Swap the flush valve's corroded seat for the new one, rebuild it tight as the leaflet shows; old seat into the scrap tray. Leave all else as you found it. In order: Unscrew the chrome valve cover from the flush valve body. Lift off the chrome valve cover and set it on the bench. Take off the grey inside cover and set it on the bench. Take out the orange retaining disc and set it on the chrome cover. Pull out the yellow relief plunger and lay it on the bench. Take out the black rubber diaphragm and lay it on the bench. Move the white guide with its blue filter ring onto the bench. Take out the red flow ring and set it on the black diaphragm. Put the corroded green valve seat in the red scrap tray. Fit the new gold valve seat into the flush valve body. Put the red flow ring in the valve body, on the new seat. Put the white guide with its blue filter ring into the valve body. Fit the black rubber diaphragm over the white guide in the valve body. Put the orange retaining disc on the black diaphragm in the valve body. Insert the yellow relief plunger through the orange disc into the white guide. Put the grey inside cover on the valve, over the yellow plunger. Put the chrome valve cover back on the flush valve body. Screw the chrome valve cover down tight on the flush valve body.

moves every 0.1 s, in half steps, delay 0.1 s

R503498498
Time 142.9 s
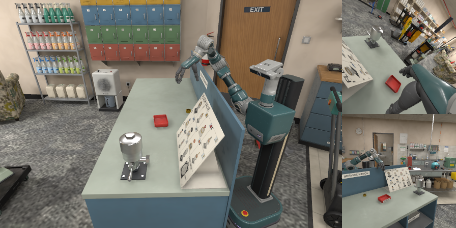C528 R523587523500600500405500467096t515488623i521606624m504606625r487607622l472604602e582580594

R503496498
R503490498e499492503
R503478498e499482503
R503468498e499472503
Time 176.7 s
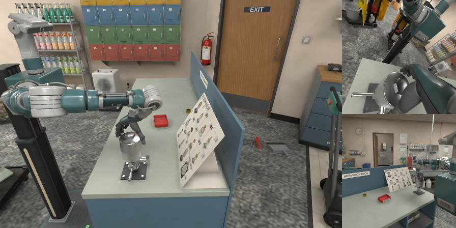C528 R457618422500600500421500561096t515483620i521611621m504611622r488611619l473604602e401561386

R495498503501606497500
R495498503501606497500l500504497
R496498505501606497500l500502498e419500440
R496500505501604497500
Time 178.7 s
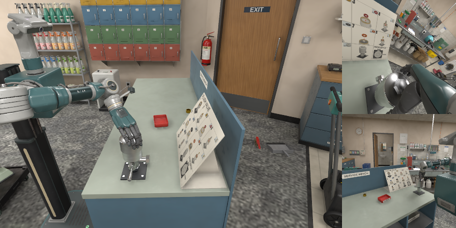C528 R456618422501600501553500415096t515483620i521611621m504611622r488611619l472609599e393554382

R498498501498606501500e560490567
R497500502499606503500e550486566
R497500502499606503500e540478565
R497498502501602502500e531486554
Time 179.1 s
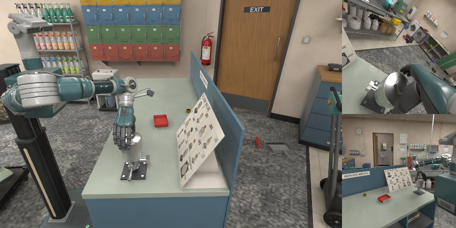C528 R456619422500600500477500403096t515483620i521611621m504611622r488611619l472609599e404550395

R497496502500582500500
R497498502500556500500t500502502i500499501m500497502r500498502l500496503e515502522
R497500502500530500500t500504502i500497502m500496502r500496502l500495504
Rt500505503m500495503r500495502
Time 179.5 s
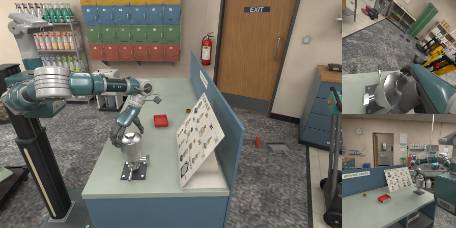C528 R456619422500600500430500429096t515483621i521610621m504610623r488611620l472607600e407549401

R497498502500502500500t500506502i500495502m500495501r500494501l500497502
Ri500496502m500495501l500497502
Rt500503501i500497502m500495500r500494500
Ri500498501m500494500r500494500
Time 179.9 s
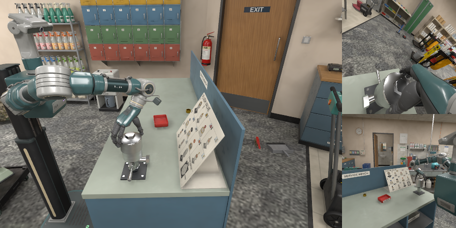C528 R456618422500600500428500430096t515490623i521606624m504604625r488604621l472602603e407549400

Ri500496501m500495500r500494500l500497502
Rt500506501i500495501m500495500r499494500l500496502
Rt500507501i500501500m500495500r499494500
R499500503t500502500i500503499m500495500r500494500
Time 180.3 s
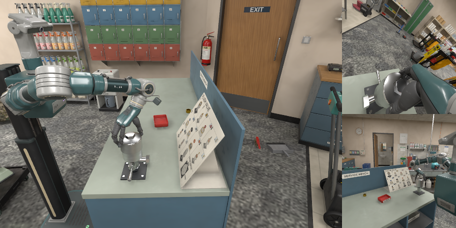C528 R456618422500600500428500430092t515492624i521600626m504597625r487596621l472599605e407549400

R499500503500494500500t500504501i500503499m500499500r500500501l500498501
R499498503500476500500t500516503i500494502m500496501
R499498503500452500500t500529503i500487503m500492500
R497498502500426500500t500535501i500483503m500489500e480482481
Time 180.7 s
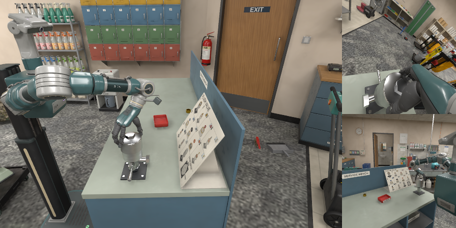C528 R456618422500600500437500422090t516494625i521601626m504598625r487594622l472597606e406549400

R497500502500406500500m500488500
R497500502500396500500e460482458
R497500502501394502500
R495500503501394502500
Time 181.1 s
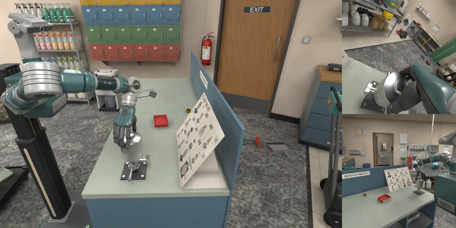C528 R456618422500600500503500400088t516495625i521600626m504597625r487595622l472596606e398545392

R495500503503394501500e440532419
R496500505503394501500e434558409
R496500505502396499500
R494500506501396502500
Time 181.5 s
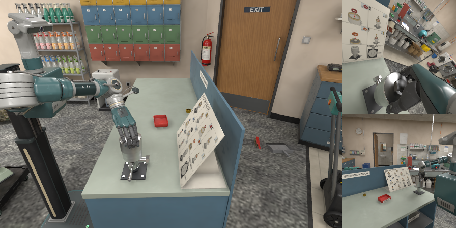C528 R456618422500600499573500431088t516496625i521600626m504597626r487595622l472596607e384553374

R494500506501396502500
R494500506501400502500
R493500504502406503500
R493500504502410503500
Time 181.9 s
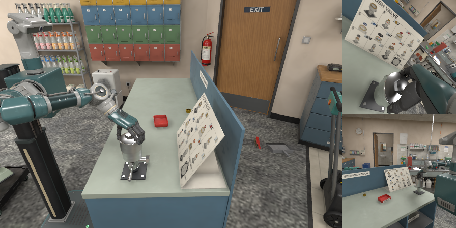C528 R456618421501600499600499500088t514496625i521601626m503598626r487595622l472596607e371563364

R493500504502416503500e480520489
R496500505502418503500e498516497
R496500505500418504500e517528502
R496500505500416504500e531540505
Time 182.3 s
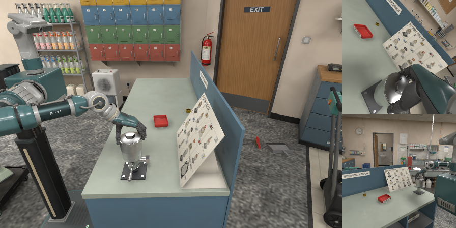C528 R456618421502600500581499559088t513496625i520600626m503597626r487595622l472596607e369568363

R496500505500410504500
R496500505498404504500
R496500505498398504500t504532501i499483503m502488499
R496500505498394504500
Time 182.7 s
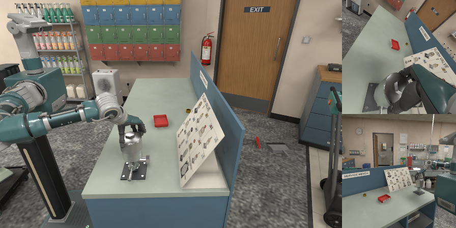C528 R456618421502600501526499596088t513495625i520600626m503597626r487595622l472596607e380573367

R498500504496394505500e590498559
R498500504495394503500e584490565
R498500504496394500500e579484570
R498500504496394500500t500534501i499485503m501491500
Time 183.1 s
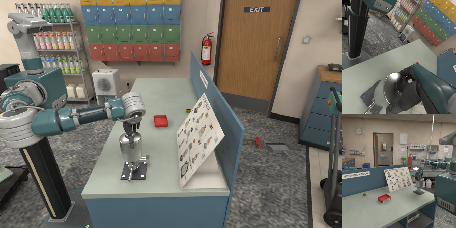C528 R456618422501600502450499587088t517494624i520599626m504596625r487595622l472596607e397571379

R498500504494394501500e564486571
R498500504494394501500e552464570
R498500504496408500500e533440562
R497498502497428499500t498532501e520444546
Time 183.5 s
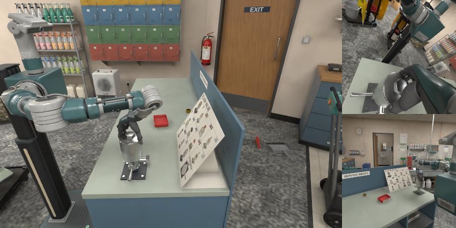C528 R456618422499600502404499527088t518495625i521599626m504596625r487595622l472596607e407564393

R497498502497454499500t498515502i499493502m500496500e510464529
R498500501497480499500t499500500i500501500m499500500
Rt500499500m500501500r500501500l500501500
Rt499499500i500502500m500502500r500502500l500502499
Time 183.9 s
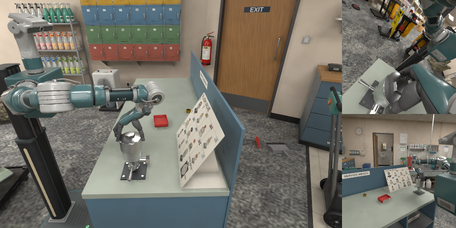C528 R456618422499600501400499499091t518493624i521600626m503597625r487595622l472596606e408559396

Rt499499500i500502499m501502500r500503500l500502499
Rt500498500i500503499m500503500r500504500l500504498
R497498502499512498500t499491497i500511495m500512498r500513498l499511493
R497498502499534498500t498491496m500512497r500514497l500511494
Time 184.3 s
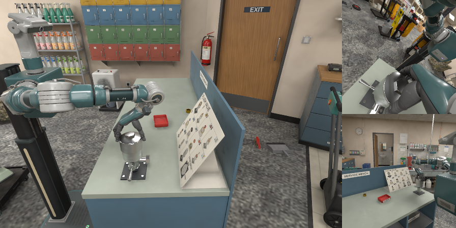C528 R456618422500600501400500501096t517490624i521603625m504600625r487599622l472598606e408559396

R497498502499562498500e488506479
R497500502500588500500t499498498i500501499l500505497
R496498500500602500500i500499501m500501500e462504450
R494500501500604500500
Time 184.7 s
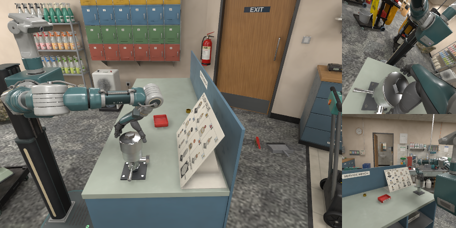C528 R456618422500600500413500550096t516482620i521611621m504611622r487612619l472609599e403560388

R495498503499606498500
R496498505501606497500l500501499
R496496505501606497500
R496496505501606497500
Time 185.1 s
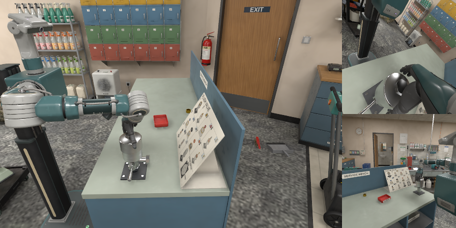C528 R456618422500600500474500597096t516483620i521611622m504611623r487612619l472608600e388562374

R498498504501604497500e421518446
R498500504501602497500l499502499
R498498504501596497500
R498498504501588497500
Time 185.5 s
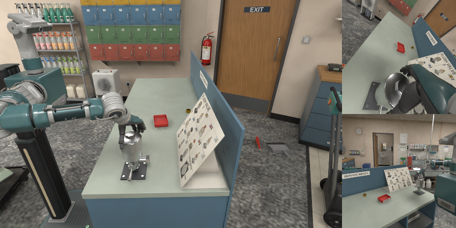C528 R456618422499600500548501588096t516483620i521611622m504611623r487612619l472608600e372564365

R498498504499580498500l500501499e466486489
R498498504499578498500e481492495
R498498504499576498500l500501499e493508495
R499498503501576497500l500502499e505520497
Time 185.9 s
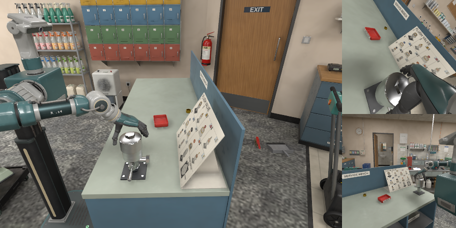C528 R456618422499600500589501545096t516483620i521611622m504611623r487612619l472607600e368563363

R501498502501584497500e523524503
R501498502499594498500e543514514
R499498503499600498500
R499498503500604500500
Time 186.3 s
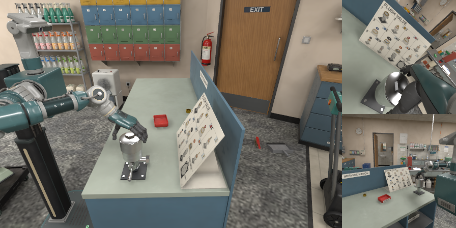C528 R456618422500600500598500482096t516483620i521611622m504611623r487612619l472609599e376565367

R501498502500606500500e580468555
R501500502498606501500e579458565
R498500501498606501500
R498498501498606501500e565470569
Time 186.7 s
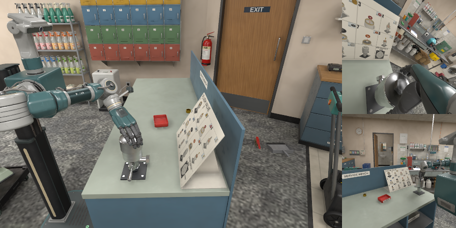C528 R456618422500600501557500418096t516483620i521611622m504611623r487612619l472609599e393558379

R497500502499606503500e557460575
R497498502499606503500e547460574
R497498502498606501500e540468569
R496498500498604501500e534482559
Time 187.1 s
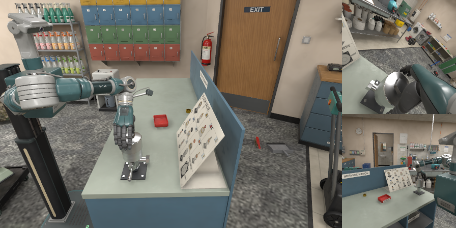C528 R456618422500600501482501402096t516483620i521611622m504611623r487612619l472609599e403550395

R498498501498588501500e524488546
R498498501500566500500t500501501i500497502m500498501r500497501l500496503
R497498502500538500500t500504503i500493503m500495503r500494502l500493505
R497500502500514500500
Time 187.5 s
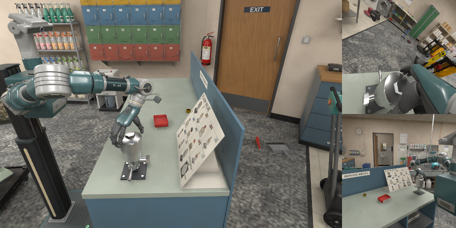C528 R457618422500600500430500428096t515483620i521609623m504610623r487610620l472607601e407549401

R498498504500502500500t500506502i500495502m500495501r500496501
R498498504t500506502m500494500r500495501
Ri500495501r500494500
R498500501500500500500m500494500r500494500
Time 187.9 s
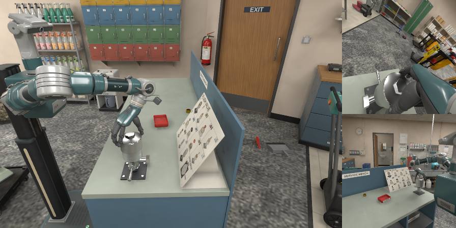C528 R456618422500600500428500430096t516490624i521603625m504603625r487603622l472602603e407549401

Ri500496500m500494500r500495500
Rt499506501i500502500r500494500
Rm500495500r500494500l500503498
Rt500504501i500497500m500498500
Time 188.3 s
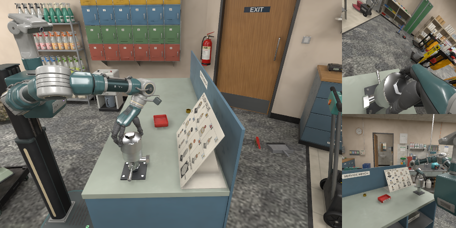C528 R456618422500600500428500430093t515492624i521602625m504598625r487595621l472602603e407549401

R497498502500498500500t500515503i500489502m500494501r500499500
R497498502500482500500t501529503i500484502m500491500
R498500504500460500500t501536503i500483502m500490500e493490495
R498500504500432500500i500484502
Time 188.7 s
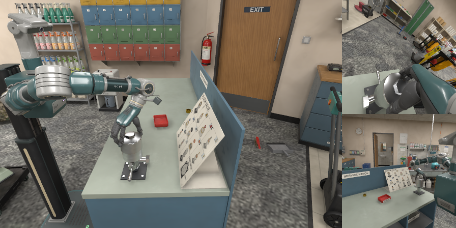C528 R456618422499600500435500424090t516493625i521599626m504596625r487593621l472605602e406548400

R498500504502410499500t500535502i499483502e472480472
R497500502503398501500i499483502l500501500
R497500502501394502500i499483502
R496500505500394500500i500483502e447500440
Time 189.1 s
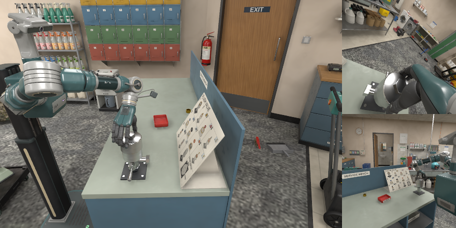C528 R456618422500600500496500400089t516494625i521599626m504596625r487593621l472606601e399545392

R496500505500394500500i500483502l500499501e443526425
R494500506501392502500
R494500506503394501500e428562412
R494500506503394501500t499533502i499483502l500498501e421564419
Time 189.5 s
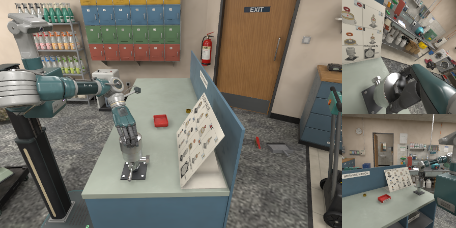C528 R457618422500600499568500427089t516494625i521600626m504597626r487593621l472605602e385552376

R493500504501394502500i499482502m501489500e420556433
R494500506501398502500i499482502l500498501e428548447
R494500506501404502500i500482502l500497501e440538461
R493502504501408502500i500482502l500497501
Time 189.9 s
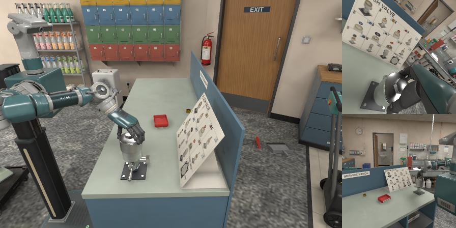C528 R457618422500600499600500494089t514495625i520600626m504597626r487593621l473600605e371562365

R493502504501414502500t502532502i500482502l500497501
R493502504502416503500t503532502i499482502l499497501
R496502505500416504500t504532502i499482502l499500500e512524500
R496500505499416503500e525536504
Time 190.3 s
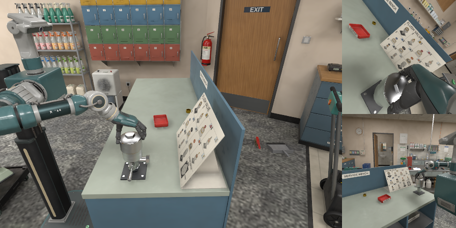C528 R457618421501600500584499555089t513495625i520600626m504597626r487593621l473591608e369567363

R496500505499412503500e541538511
R495502503499406505500
R496502505498400504500
R496500505498396504500
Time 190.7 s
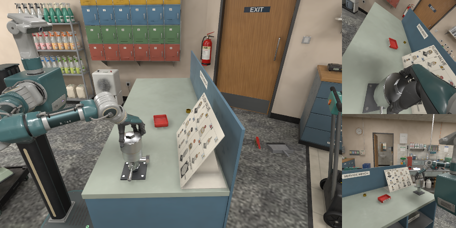C528 R456618421501600501532499595089t514494625i520599626m504596626r487593621l473592608e379573366

R498500504497394502500t503534502i500483501m500490499e588496556
R498500504497394502500
R498500504497394502500e578486568
R498498504497394502500
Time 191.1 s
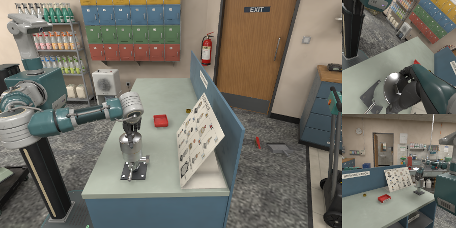C528 R456618422501600502456499590088t516494625i520597626m503596625r487593621l473592608e396571378

R498498504496396500500
R498498504497404502500t498534502i500486502m501490500e549484562
R498498504497414502500e539450560
R497498502497426502500e523436552
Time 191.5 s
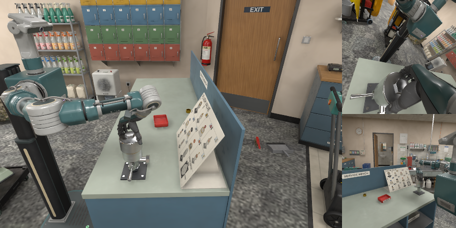C528 R456618422500600501407500537088t518495625i521598626m504596625r487593621l473592608e406566391

R497498502498440501500t497528502i499487502m500491500e515446542
R497498502498462501500t499511502i500494501m500496500l500501500
R497498502498484501500t500499500i499500500m499500500
Rt500499500i500501500m500501500r500501500
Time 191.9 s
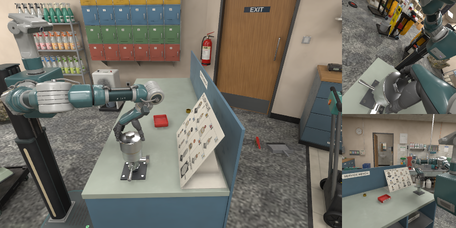C528 R456618422500600501400500500089t518494625i521599626m504597625r487593621l473593608e408559396

Rt499499500i500502500m500502500r500503500l500502499
R498500501498500501500t499500500i500500501m500502500r500504500
Rt499498499i500503499m500505500r500506500l500504498
R498500501498518501500t498489495i500509496m500512498r500512498l500511495
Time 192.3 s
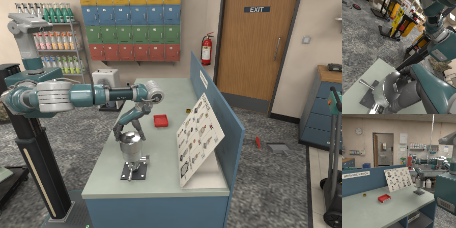C528 R456618422500600501400500499095t518491624i521601626m504599625r487597621l473594607e408559396

R497498502499540498500t497487493i500511495r500513497l500513493e494502490
R496498500499568498500t498493496i500507497m500507498r500510498l499510494
R496498500499590498500t499500500l499505496e472506459
R496500500499602498500
